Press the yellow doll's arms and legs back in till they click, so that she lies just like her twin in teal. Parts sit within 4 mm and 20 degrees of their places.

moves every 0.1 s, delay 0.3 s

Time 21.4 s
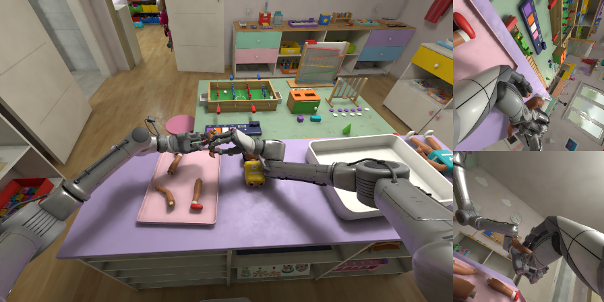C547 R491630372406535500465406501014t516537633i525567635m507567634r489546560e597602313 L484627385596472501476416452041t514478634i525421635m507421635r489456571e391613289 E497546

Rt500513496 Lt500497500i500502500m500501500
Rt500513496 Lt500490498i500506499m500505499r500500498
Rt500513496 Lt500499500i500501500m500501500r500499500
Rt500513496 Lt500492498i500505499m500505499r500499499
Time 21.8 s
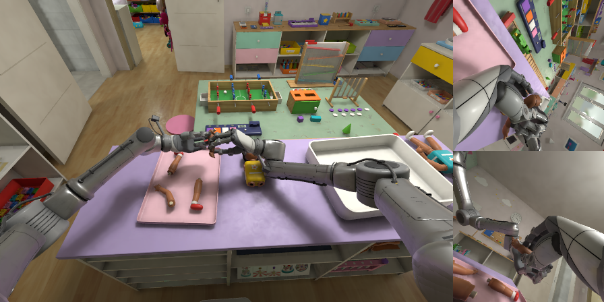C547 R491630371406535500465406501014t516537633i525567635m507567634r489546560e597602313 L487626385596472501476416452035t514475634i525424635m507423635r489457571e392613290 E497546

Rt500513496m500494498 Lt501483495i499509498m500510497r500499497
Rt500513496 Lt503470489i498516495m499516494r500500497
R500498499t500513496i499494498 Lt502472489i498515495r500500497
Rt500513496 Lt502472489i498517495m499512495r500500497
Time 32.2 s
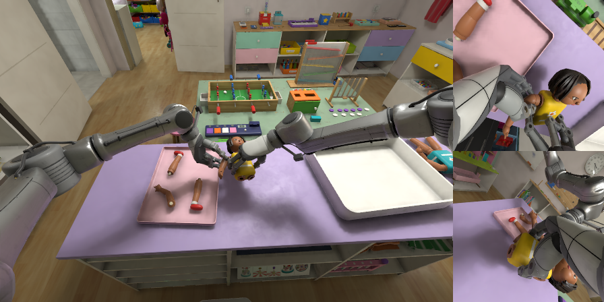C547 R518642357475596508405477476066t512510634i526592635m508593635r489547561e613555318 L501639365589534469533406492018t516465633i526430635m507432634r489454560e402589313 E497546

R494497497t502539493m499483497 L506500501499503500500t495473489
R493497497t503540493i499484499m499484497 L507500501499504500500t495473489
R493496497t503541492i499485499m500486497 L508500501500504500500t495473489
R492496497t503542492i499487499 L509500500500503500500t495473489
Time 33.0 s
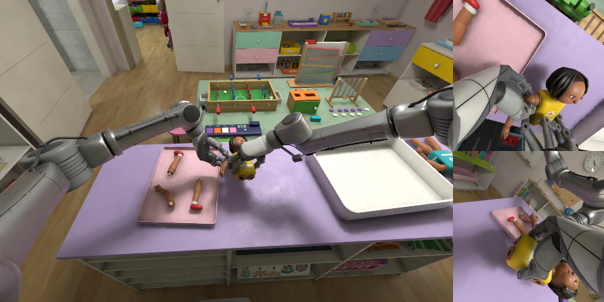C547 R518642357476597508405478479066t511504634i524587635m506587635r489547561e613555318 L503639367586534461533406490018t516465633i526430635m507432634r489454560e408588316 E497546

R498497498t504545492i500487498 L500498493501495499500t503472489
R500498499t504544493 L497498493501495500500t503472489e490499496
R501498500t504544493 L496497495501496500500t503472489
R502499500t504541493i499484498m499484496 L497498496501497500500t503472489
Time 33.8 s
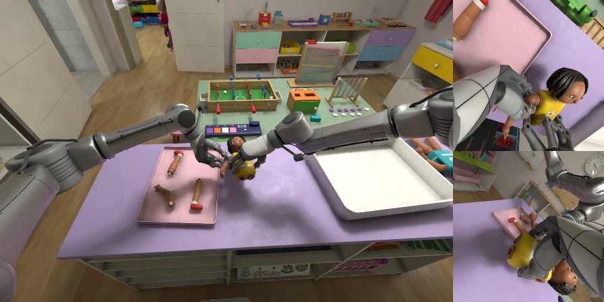C547 R518642357475596508406477476066t512508634i526590635m507590635r489547561e613555318 L502639365588534468533406491018t516465633i526430635m507431634r489454560e403588314 E497546

Rt503538493 Lt503472488
Rt503538493 L498499498t501485495i498508497m500507497
Rt503538493 Lt500501500i500501500m500501500
Rt503538493 Li500499500m500499500
Rt503538493
Rt503538493 Lt500500499i500499500m500499500
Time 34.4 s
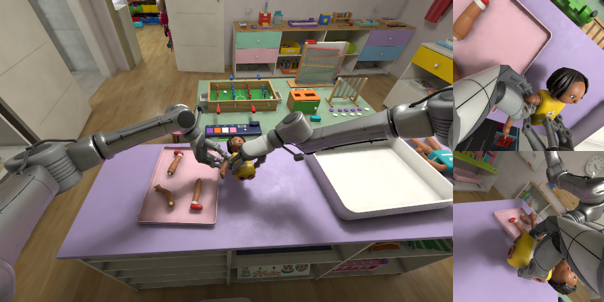C547 R518642357475596508406477476066t512508634i525590636m507590635r489547561e613555318 L501639365588534469533406491019t516465633i526429635m507431634r489454560e403588313 E497546

Rt503538493 Lt500501500i500499500
Rt503538493 Lt499503500i500496500m500497500
Rt503538493 Li500497500m500497499
Rt504538493 L497498500t499505501i500496500m500495500r500501502
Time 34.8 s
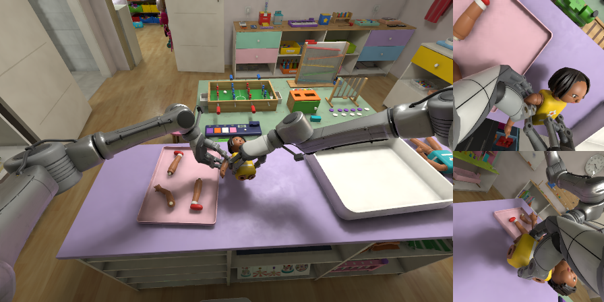C547 R519642357475596508406477476066t512508634i525590636m507590635r489547561e613555318 L501639365588535468534406491023t516467632i526428635m507429635r489454560e403588313 E497546

Rt504538493 L493496501t499507501i500496500m500494500r500502505
Rt504538493 L488494503501501500500t499507501i499497500r500501506
Rt504538493 L482493505502502499500m500497501r500501506
R500496499t503538493 L479493505505506499500r500501506
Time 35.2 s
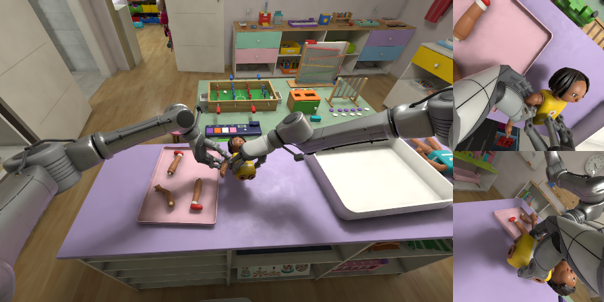C547 R519642357475596508405477476066t512508634i525590636m507590635r489547561e613555318 L500638365588535468534406491031t515471633i526424635m507425634r489454561e402588313 E497546

R500492500500500501500t503538493 L480494503508512498500t500501500
R500486501499501503500t503538493 L486497500512519497500t500501500i500499500
R500480502499501505500t503538493 L491500498516524496500t500501500r500500501
R500474503499502506500t503538493 L494501496519527496500r500500501
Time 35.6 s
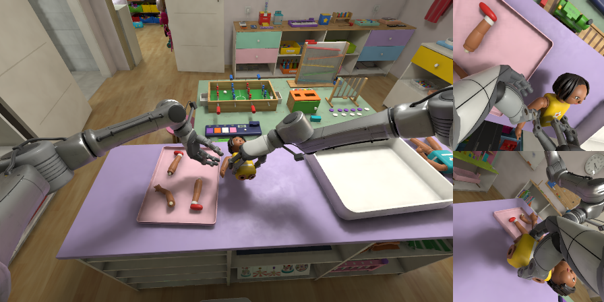C547 R519641357475596508405477477066t512508634i525590636m507590635r489547561e613555318 L493636367587535464532406484040t514477634i525421635m507420635r489456569e399586312 E497546

R499470503499502507500t503538493 L495501495520527496500
R499469503498502508500t503538493 L495501494519527496500
R499469504498502508500t503538493 L495502494519528496500
R499469505498502509500t503538493 L495501494520528496500
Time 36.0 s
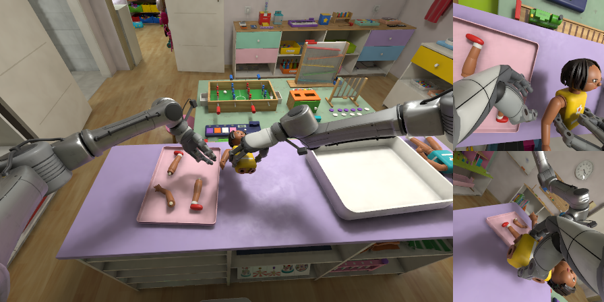C547 R518633359468595507407470479066t512508634i525590636m507590635r489547561e616553316 L489636366572542445515413454041t514478634i526420635m507421636r489456571e398586312 E497546

R499470506498502510500t503538493 L495501493520528496500
R499472506498503511500t503538493e506505496 L495501493519528496500e499500499
R500474507497503512500t503538493e505508496 L495501493519528496500e498500499
R499478506497503513500t503538493e505513496 L495501492519528495500e497501498
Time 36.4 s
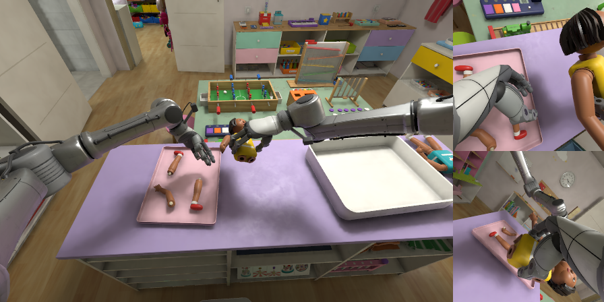C547 R518620361457590505411458483066t512508634i525590636m507590635r489547561e620552313 L486638363550555434487429431041t514478634i526420635m507421636r489456571e397587311 E497546

R499484506497504513500t503538493 L496501492519528495500
R498489506497504513500t503538493 L495501491519528496500
R499494507497503513500t503538493 L494501491519528496500
R498500507497503513500t503538493 L494501491519528496500
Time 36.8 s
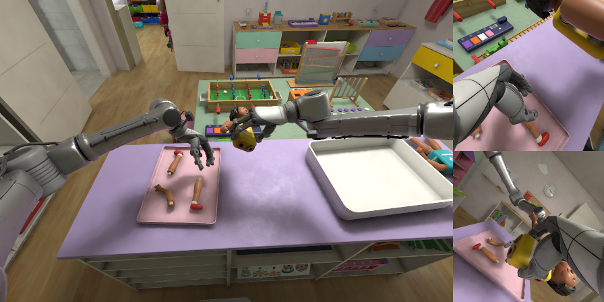C547 R517609364442581503419443489066t512508634i525590636m507590635r489547561e623554310 L483639361527572436453452426041t514478634i526420635m507421636r489456571e395587310 E497546

R498506506498504513500t503538493 L494501491519528496500
R499512506498504513500t503538493 L494501490519528496500
R499517506497503513500t503538493 L494501490519528495500
R498522506497503512500t503538493 L493502490519528495500
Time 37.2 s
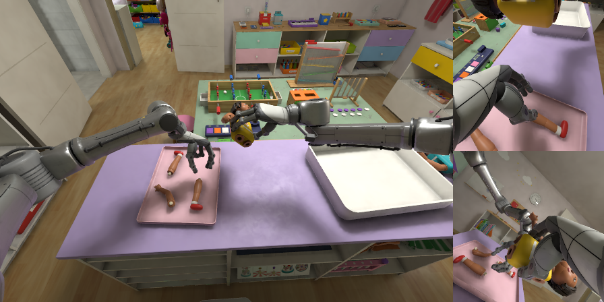C547 R516608368428569503431428496066t512508634i525590636m507590635r489547561e624564309 L480641358508587451423474442041t514478634i526420635m507421636r489456571e393588308 E497546

R498527505497503511500t503538493 L493503490519528496500
R498528505498503510500t503538493 L493503490518527496500
R498527504498503509500t503538493 L493502491516524496500
R498521503499502507500t503538493 L494502492513520497500
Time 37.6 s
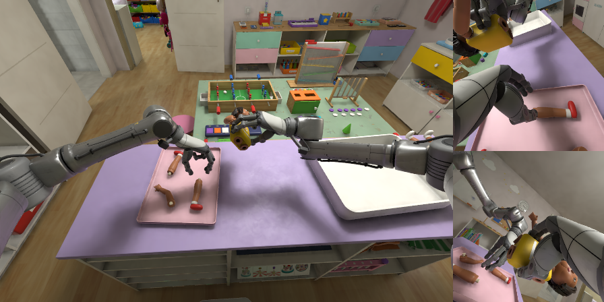C547 R515615371417555503445417502066t512508634i525590636m507590635r489547561e621578308 L477642355499597476404493473041t514478634i526420635m507421636r489456571e389590304 E497546

R499515501499502505500t503538493 L496501494509514498500
R499508500t503538493 L498500496505508499500
R500503499t503538493 L499499498502503500500
Rt503538493
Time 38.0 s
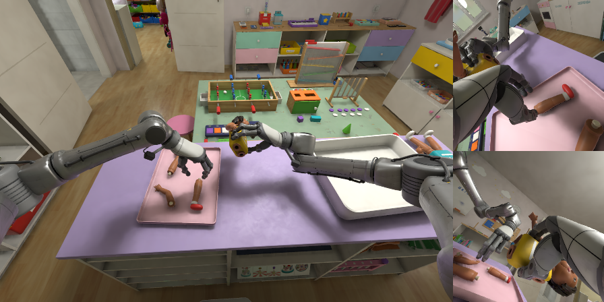C547 R514625373411545505456411506066t512508634i525590636m507590635r489547561e616592307 L475644353500600499400500505041t514478634i526420635m507421636r489456571e385591300 E497546

Rt503538493 L500499499500500500500
Rt503538493
Rt503538493 L500502497
Rt503538493 L501506495
Rt503538493 L502512491
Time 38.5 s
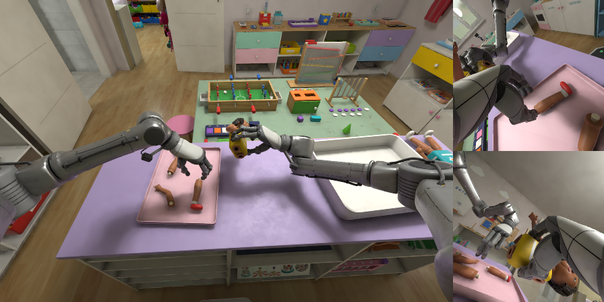C547 R514627373410544505457410507066t512508634i525590636m507590635r489547561e614594306 L474644353500600502400500510041t514478634i526420635m507421636r489456571e384591300 E497546

Rt503538493 L502518489
Rt503538493 L502522489
Rt503538493 L502523490
Rt503538493 L501521494e503509497
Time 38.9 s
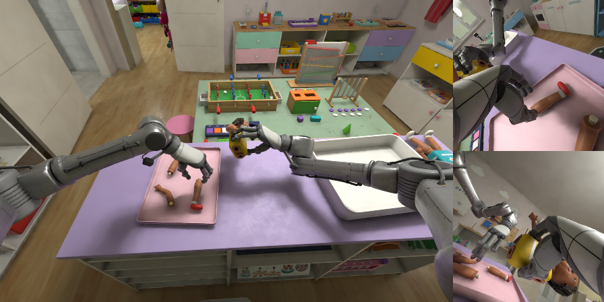C547 R514627373410544505457410507066t512508634i525590636m507590635r489547561e615594306 L475647351500600502400500510041t514478634i526420635m507421636r489456571e384593298 E497546

Rt503538493 L501518497
Rt503538493 L500514499t500498500i500503500m500503500
Rt503538493 L500509499t500495500m500503499r500500499
Rt503538493 L500505499t500499500i500501500m500502500r500501500
